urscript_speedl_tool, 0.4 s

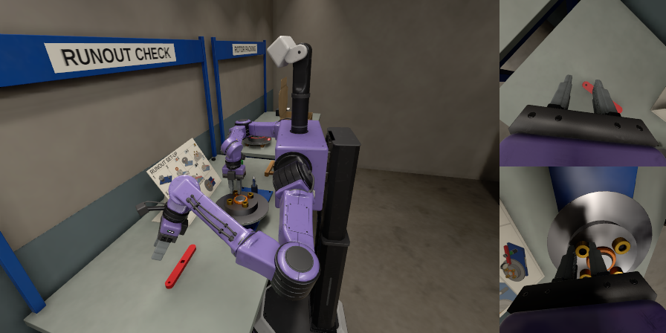R -89 580 957, 1 100 0, 97 -1 -24, 25. L -287 514 534, -48 87 -11, -22 0 98, 40. Base. Camera 1551, -2 43 90, 100 4 0

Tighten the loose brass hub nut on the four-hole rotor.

speedl(in_tool([0.001, 0.000, 0.001, 0.01, 0.01, -0.94]), a=5) # right
rq_move(146) # right
speedl(in_tool([0.000, 0.000, 0.000, 0.00, 0.00, 0.00]), a=5) # left
rq_move(146) # left
set_base([0.000, 0.000, 0.000])
